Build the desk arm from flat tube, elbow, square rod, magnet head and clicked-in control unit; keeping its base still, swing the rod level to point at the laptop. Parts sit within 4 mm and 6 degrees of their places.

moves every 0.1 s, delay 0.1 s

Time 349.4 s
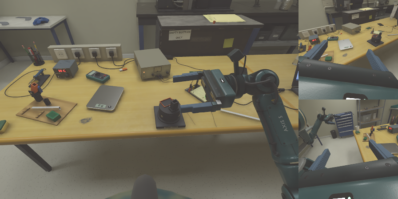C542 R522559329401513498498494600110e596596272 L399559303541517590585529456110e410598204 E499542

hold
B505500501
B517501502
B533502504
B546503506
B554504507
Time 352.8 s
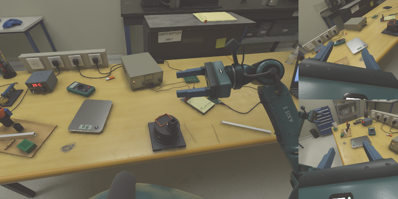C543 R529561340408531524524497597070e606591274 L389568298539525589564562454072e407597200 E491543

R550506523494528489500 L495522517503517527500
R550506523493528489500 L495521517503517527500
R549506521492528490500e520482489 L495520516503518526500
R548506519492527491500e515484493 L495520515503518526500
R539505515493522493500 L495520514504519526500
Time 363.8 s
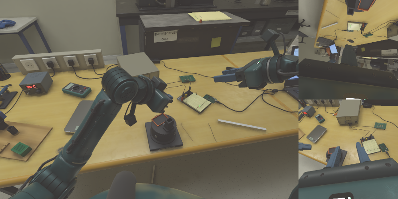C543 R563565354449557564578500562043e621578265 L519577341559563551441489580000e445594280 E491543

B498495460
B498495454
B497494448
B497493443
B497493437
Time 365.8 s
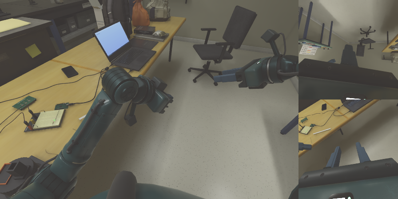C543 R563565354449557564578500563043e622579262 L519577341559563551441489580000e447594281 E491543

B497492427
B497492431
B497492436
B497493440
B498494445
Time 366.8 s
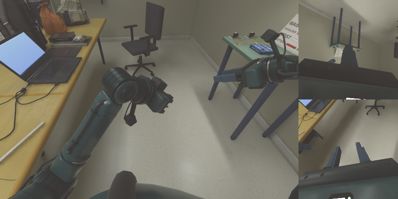C543 R563565354449557564578500562043e621579265 L519577341559563551441489580000e445594280 E491543

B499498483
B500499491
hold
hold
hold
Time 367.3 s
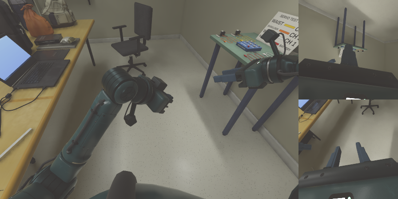C543 R563565354449557564578500562043e621578266 L519577341559563551441489580000e444594279 E491543

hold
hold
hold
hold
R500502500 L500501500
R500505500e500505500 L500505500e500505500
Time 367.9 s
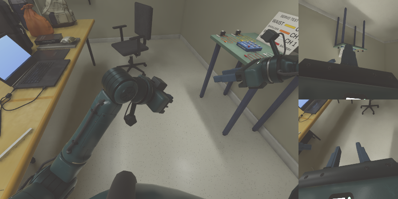C543 R563565354449557564578500562043e621579266 L519577341559563551441489580000e444595279 E491543

R500509500e500510501 L500510500e500510500
R500513500e500513501 L500514500e500514501
R500516500e500516500 L500516500e500517501
R500520500e500520500 L500520500e500520500
R500524500e499523499 L500523500e500522499
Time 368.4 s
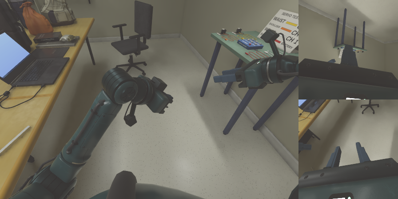C543 R563565354449557564578500562043e621579266 L519577341559563551441489580000e444595279 E491543

R500527500e499524497 L500527500e499524497
R500525500e499523498 L500525500e499523498
R500522500e500522499 L500522500e500522499
R500521500e500521500 L500521500e500521500
R500521500e500521500 L501521500e500521500
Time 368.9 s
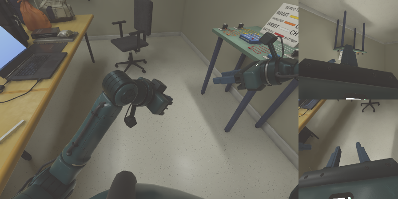C543 R563567354449557564578500562043e620581265 L519579341559563551441489580000e444597278 E491543

R500520500e500520501 L500520500e500520501
R500521500e500521500 L500520500e500521501
R500522500e500522500 L500521500e500521500
R500521500e500521500 L500521500e500521500
R500520500e500520500 L500520500e500521500
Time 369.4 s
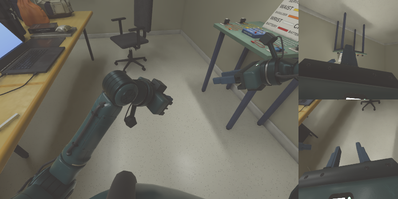C543 R563567354449557564578500562043e620581265 L519579341559563551441489580000e444596278 E491543

R500519500e500520501 L500520500e500520501
R500521500e500521500 L500521500e500521500
R500521500e500521500 L500521500e500521500
R500520500e500520500 L500520500e501521500
R500521500e500521500 L500521500e500521500
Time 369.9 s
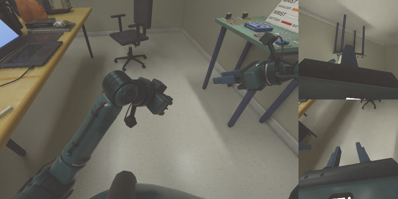C543 R563567354449557564578500562043e620581265 L519579341559563551441489580000e444596278 E491543

R500521500e500521500 L500521500e500521500
R500521500e500521500 L500521500e500521500
R500520500e500520500 L500520500e500520501
R500520500e500520500 L500520500e500520500
R500521500e500521500 L500521500e500521500
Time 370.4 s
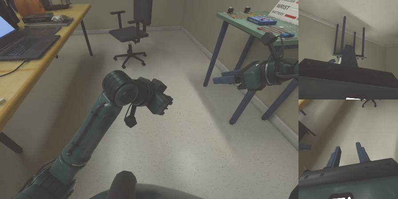C543 R563567354449557564578500562043e620580265 L519579341559563551441489580000e444596278 E491543

R500521500e500521500 L500521500e500521500
R500520500e500520500 L500520500e500520501
R500520500e500520500 L500520500e500520500
R500520500e500520500 L500520500e500520500
R500521500e500520500 L500521500e500521500
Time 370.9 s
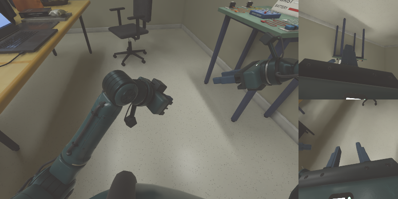C543 R563567354449557564578500562043e620581265 L519579341559563551441489580000e444596278 E491543

R500521500e500521500 L500521500e500521500
R500521500e500521500 L500520500e500521500
R500518500e501519501 L500518500e501519501
R500514500e501517503 L500514500e502518503
R500510500e501513503 L500510500e501513503
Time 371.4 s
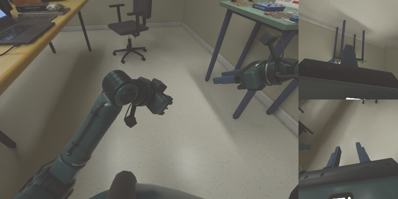C543 R563566354449557564578500562043e621580266 L519578341559563551441489580000e444596279 E491543

R500506500e501507501 L500506500e500508502
Re500502500 L500503500
hold
hold
hold
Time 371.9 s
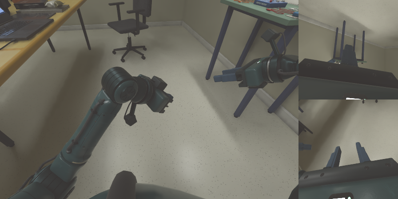C543 R563565354449557564578500562043e621578266 L519577341559563551441489580000e444594279 E491543

hold
L492512508496494497540
L484526516492488494540
L475539523488483492540
L470546525486479491540e485512483
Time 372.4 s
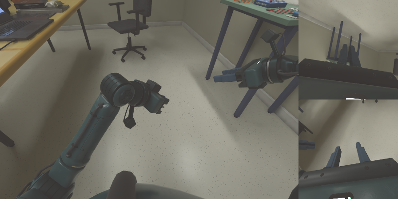C543 R563565354449557564578500562043e621579266 L513587347555564553430502571018e443598274 E491543

L466552523486478491540e482511482
L465554519486478491534e479509483
L464554515487478492500e483509481
L462555511488479493500
L462556505489480494500
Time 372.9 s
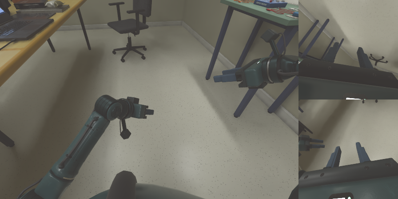C543 R563565354449557564578500562043e621578266 L494615356544570557410528534061e434604264 E491543

L462556501489480495500
L462555496489481496500
L461555492490481496500e492508478
L460554488491482497500e491507478
L460553485491482498500e494506478
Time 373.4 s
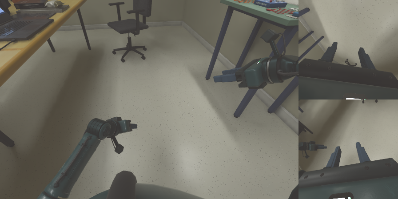C543 R563565354449557564578500562043e621578266 L473644353530577556408539496061e431609252 E491543

L461552481491483498500
L462551478492483499500
L462549475492484500500
L462548471492484500500
L461546468493484500500
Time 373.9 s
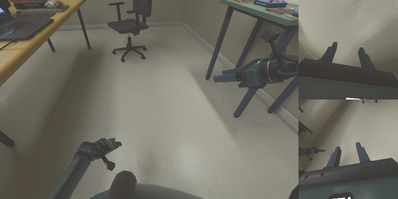C543 R563565354449557564578500562043e621578266 L452671341515585551415538462061e430611240 E491543

L462544465493485500500
L463542462493485501500
L463541460494485501500
L464539457494486502500
L464536455494487502500
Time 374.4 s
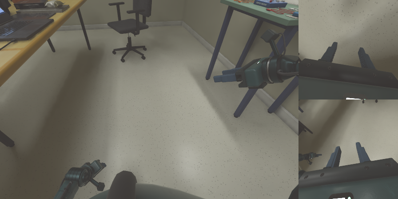C543 R563565354449557564578500562043e621579266 L432693320502590543429531437061e430612228 E491543

L465534453494487502500
L466531452494487502500
L466529449494487503500
L466527447495488503500
L467525445495488503500
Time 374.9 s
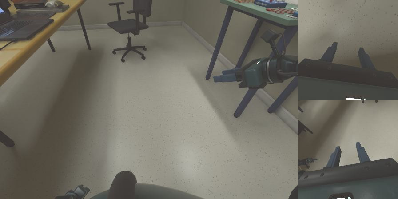C543 R563565354449557564578500562043e621579266 L414710294489594532445522419061e430611217 E491543

L468521445495489503500
L469519443495489504500
L469517442495489504500e497495481
L471514440495489504500e496494482
L470512439495490504500e497494482
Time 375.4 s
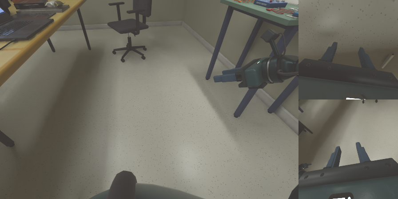C543 R563565354449557564578500562043e621578266 L397719263478595521462511408061e428609207 E491543

L472509440496490504500e499494482
L472506439496490504500
L474503439496491504500
L476502443496492504500
L481501453497493503500
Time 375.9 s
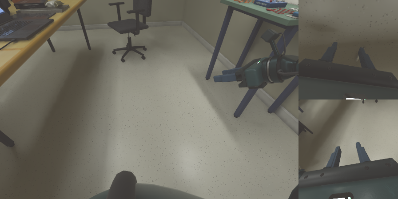C543 R563565354449557564578500562043e621578266 L383722231469595509478502403061e427605198 E491543

L486501467498495502500
L492500483
L497500495499499501500
hold
hold
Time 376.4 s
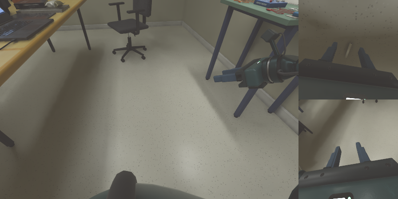C543 R563565354449557564578500562043e621578266 L379723223466594506483500402061e427605197 E491543

R500501500
R500504500e500504500 L500504500e500504500
R500511500e500511500 L500511500e499511500
R500519500e500518500 L500519500e499518501
R500525500e499523498 L500525500e499523505
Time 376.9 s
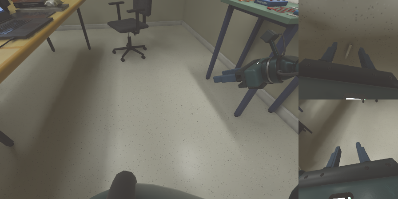C543 R563566354449557564578500562043e621579266 L379723222466594506483500402061e427605197 E491543

R500526500e499524498 L500526500e500524506
R500524500e499523499 L500524500e500523504
R500520500e500521500 L500521500e500521500
R500520500e500520500 L500521500e500521499
R500521500e500521500 L500521500e500521500
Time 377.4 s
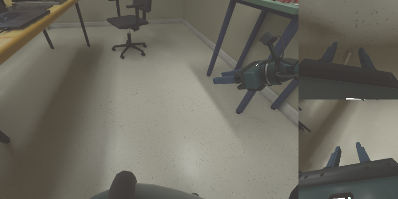C543 R563567354449557564578500562043e620579265 L379724222466594506483500402061e426606199 E491543

R500521500e500521500 L500520500e500521499
R500519500e500520501 L500519500e500520497
R500515500e502517503 L500515500e501518491
Re501510503 L500508500e501510492
R500501500
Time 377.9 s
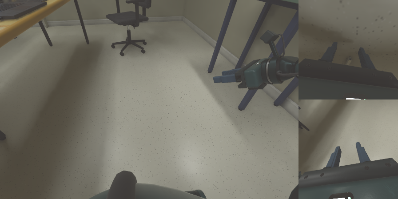C543 R563565354449557564578500562043e621578266 L379722222466594506483500402061e427605196 E491543

hold
hold
hold
hold
B500503500
B501509500
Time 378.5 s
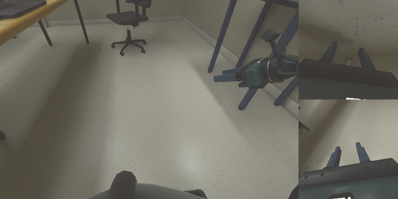C543 R563565354449557564578500562043e621578266 L379722222466594506483500402061e427605197 E491543

B502516500
B502522500
B502527500
B503532500
L500500500 B503534500
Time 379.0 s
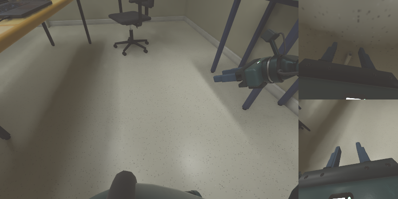C543 R563565354449557564578500562043e621578266 L379723222466594506483500402061e427605197 E491543

B503534500
B503533500
B503530500
B502526500
B502520500
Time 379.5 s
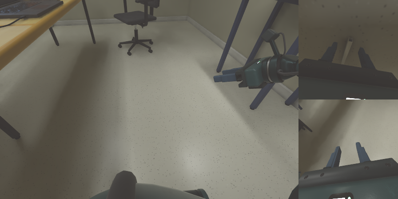C543 R563565354449557564578500562043e621578266 L379723222466594506483500402061e427605197 E491543

B501514500
B501507500
hold
hold
hold
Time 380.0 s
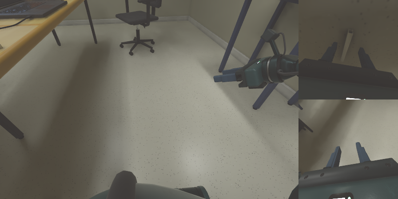C543 R563565354449557564578500562043e621578266 L379723222466594506483500402061e427605197 E491543

hold
L499505501500500500483
L499509502
L498511502500501500500
L499511502
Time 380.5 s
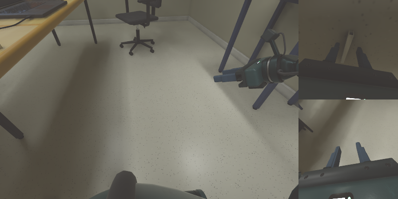C543 R563565354449557564578500562043e621578266 L379726223466594506482500402044e426606201 E491543

L498511502
L499510502
hold
hold
hold
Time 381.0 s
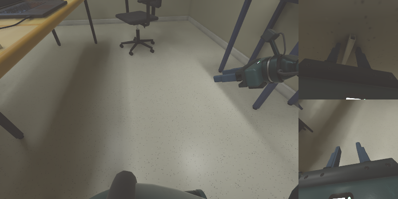C543 R563565354449557564578500562043e621578266 L378729224466594506482500402044e424608209 E491543

hold
L500501500500500500460
L500501500500500500460
L499500500500500500461
hold
L500500500
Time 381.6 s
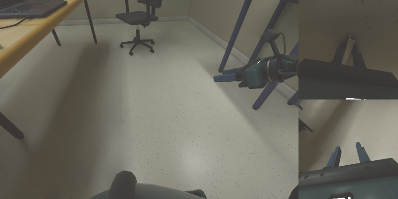C543 R563565354449557564578500562043e621578266 L378729224466594506482500402017e424608209 E491543

hold
hold
hold
hold
L500493500
L500485500
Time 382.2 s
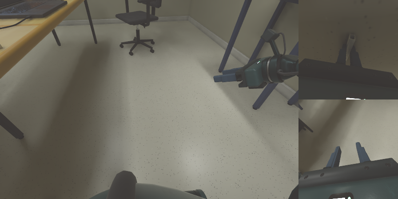C543 R563565354449557564578500562043e621578266 L378728224466594506482500402012e425608207 E491543

L500482499
L499483500e499490475
L499489500e497493486
L500496500
hold
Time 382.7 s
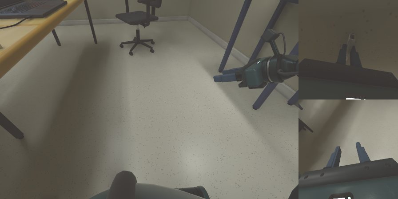C543 R563565354449557564578500562043e621579266 L378722224466594506482500402012e425604197 E491543

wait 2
B500497500
B500492500
B500485500
B500480500
B500475500
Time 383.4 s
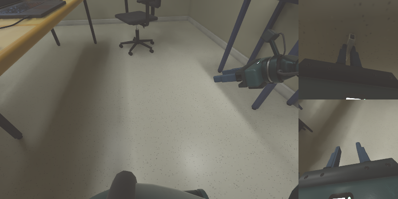C543 R563565354449557564578500562043e622579266 L378722224466594506482500402012e426604197 E491543

B500471500
B500468500
B500466500
B500464501
B500464501
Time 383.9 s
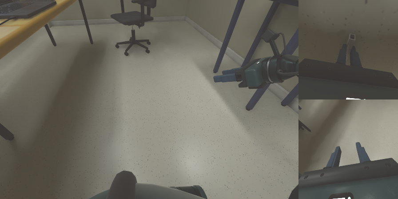C543 R563565354449557564578500562043e623579266 L378722224466594506482500402012e427604197 E491543

B500464500
B500466500
B500469500
B500472500
B500477500
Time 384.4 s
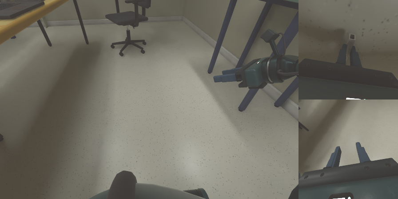C543 R563565354449557564578500562043e622579266 L378722224466594506482500402012e426604197 E491543

B500482500
B500487500
B500493500
hold
hold
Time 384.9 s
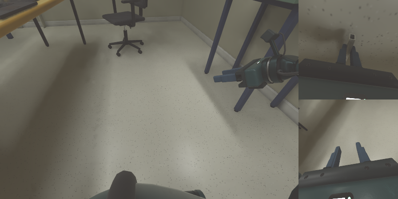C543 R563565354449557564578500562043e621579266 L378722224466594506482500402012e425604197 E491543

hold
hold
hold
R500498500 L500498500
R500495500e500495500 L500495500e500495500
R500492500e500492499 L500492500e500491501
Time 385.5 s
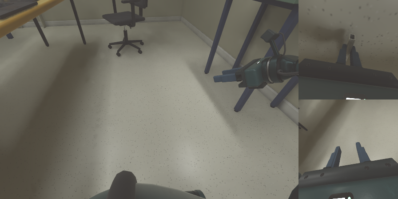C543 R563565354449557564578500562043e621578266 L378721224466594506482500402012e425603196 E491543

R500489500e500488499 L500489500e500488502
R500486500e500486500 L500486500e500486501
R500483500e500482500 L500482500e500482500
R500480500e500480500 L500479500e500480499
R500477500e500478501 L500477500e500478497
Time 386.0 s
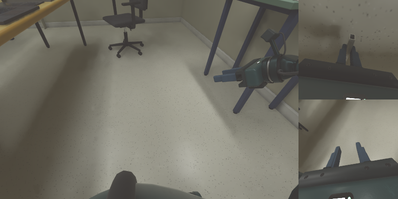C543 R563565354449557564578500562043e621577266 L378722224466594506482500402012e425603196 E491543

R500474500e501476503 L500474499e501476494
R500475500e501477502 L500475499e501477496
R500477500e500478501 L500478501e500478499
R500479500e500479500 L500480501e500480501
R500480500e500480500 L500480500e500480500
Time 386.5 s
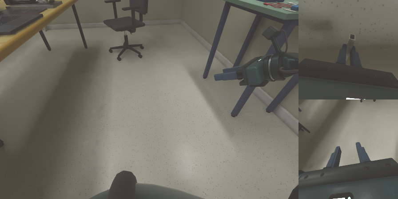C543 R563563354449557564578500562043e621576267 L378720224466594506482500402012e425602195 E491543

R500480500e500480500 L500479500e500479499
R500481500e500480499 L500480500e500480501
R500480500e500479499 L500480500e500479501
R500478500e500479500 L500478500e500479500
R500478500e500479500 L500478500e500479500
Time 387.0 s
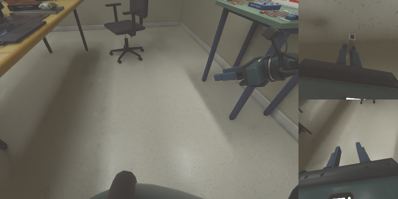C543 R563563354449557564578500562043e621576267 L378720224466594506482500402012e425602195 E491543

R500479500e500479500 L500479500e500479500
R500480500e500479500 L500479500e500479500
R500480500e500480500 L500480500e500480501
R500480500e500480500 L500480500e500480501
R500478500e500479501 L500478500e500479499
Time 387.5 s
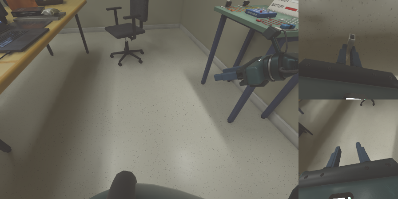C543 R563564354449557564578500562043e621576267 L378720224466594506482500402012e425602195 E491543

R500478500e500479500 L500478500e500479499
R500480500e500479500 L499479500e500480501
R500480500e500479499 L500480500e500480502
R500479500e500479500 L500479500e500479500
R500478500e500479500 L500479500e500479500
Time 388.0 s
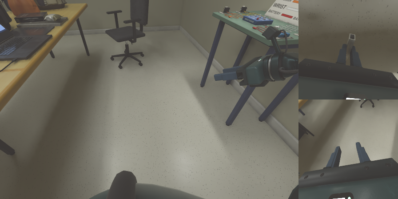C543 R563564354449557564578500562043e621576267 L378720224466594506482500402012e425602195 E491543

R500479500e500479500 L500479500e500479501
R500479500e500479500 L500478500e500479500
R500479500e500479500 L500479500e500479500
R500479500e500479500 L500479500e500479499
R500480500e500479500 L500480501e500480501
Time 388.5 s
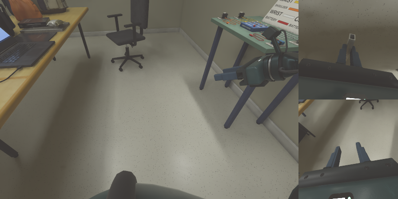C543 R563563354449557564578500562043e621576267 L378720224466594506482500402012e425602195 E491543

R500479500e500479500 L500479500e500479500
R500479500e500479500 L500479500e500479500
R500479500e500479500 L500479500e500479500
R500480500e500480500 L500479500e500479500
R500480500e500480500 L500480500e501480501
